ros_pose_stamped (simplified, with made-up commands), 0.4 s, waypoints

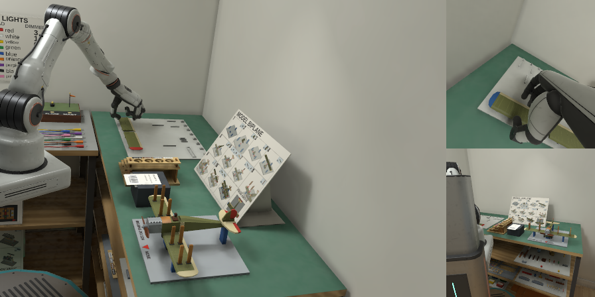R 725 288 36, 6 14 -99, 86 -50 -2, 32, tips 22 30 160, 22 104 161, 9 61 105, -14 57 94, -30 56 85. Base. Camera -599 -1291 793, 74 56 -38, 64 -75 16
pose: {position: {x: 0.7255, y: 0.2883, z: 0.0364}, orientation: {x: -0.864, y: -0.497, z: -0.063, w: 0.045}}
gripper: {position: 0.0316}
thumb: {thumb_x: 0.0224, thumb_y: 0.0297, thumb_z: 0.1595}
index: {index_x: 0.0223, index_y: 0.1039, index_z: 0.1607}
middle: {middle_x: 0.0091, middle_y: 0.0614, middle_z: 0.1051}
ring: {ring_x: -0.0138, ring_y: 0.0569, ring_z: 0.0941}
little: {little_x: -0.0302, little_y: 0.0556, little_z: 0.0847}
base: {forward: 0.0000, left: 0.0000, turn_left: 0.000}

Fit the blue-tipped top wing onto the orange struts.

pose: {position: {x: 0.7228, y: 0.2849, z: 0.0310}, orientation: {x: -0.862, y: -0.501, z: -0.065, w: 0.049}}
gripper: {position: 0.0319}
thumb: {thumb_x: 0.0224, thumb_y: 0.0296, thumb_z: 0.1595}
index: {index_x: 0.0221, index_y: 0.1040, index_z: 0.1607}
middle: {middle_x: 0.0091, middle_y: 0.0614, middle_z: 0.1052}
ring: {ring_x: -0.0139, ring_y: 0.0569, ring_z: 0.0946}
little: {little_x: -0.0295, little_y: 0.0552, little_z: 0.0842}
